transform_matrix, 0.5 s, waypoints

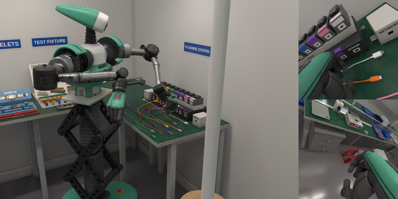R 377 -359 251, 0 0 -100, 26 -97 0, 8, tips 18 30 107, 18 64 108, 6 44 74, -10 40 66, -21 39 60. L 411 303 56, 0 2 -100, -43 -90 -2, 7, tips 18 -31 106, 18 -63 108, 6 -43 74, -10 -40 66, -22 -39 59. Base. Camera 935 -1410 763, -35 88 -32, 93 37 0
right matrix: 0.965 0.262 -0.001 0.377 0.262 -0.965 -0.002 -0.359 -0.001 0.002 -1.000 0.251; gripper: 0.008; thumb: 0.018 0.030 0.107; index: 0.018 0.064 0.108; middle: 0.006 0.044 0.074; ring: -0.010 0.040 0.066; little: -0.021 0.039 0.060
left matrix: 0.905 -0.426 0.001 0.411 -0.425 -0.905 0.023 0.303 -0.009 -0.021 -1.000 0.056; gripper: 0.007; thumb: 0.018 -0.031 0.106; index: 0.018 -0.063 0.108; middle: 0.006 -0.043 0.074; ring: -0.010 -0.040 0.066; little: -0.022 -0.039 0.059
base: 0.000 0.000 0.000

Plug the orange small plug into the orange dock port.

right matrix: 0.965 0.262 -0.001 0.377 0.262 -0.965 -0.003 -0.359 -0.001 0.002 -1.000 0.251; index: 0.017 0.063 0.108
left matrix: 0.737 -0.676 0.004 0.420 -0.676 -0.737 0.004 0.295 0.000 -0.006 -1.000 0.022; thumb: 0.018 -0.030 0.107; middle: 0.006 -0.044 0.074; little: -0.021 -0.040 0.058
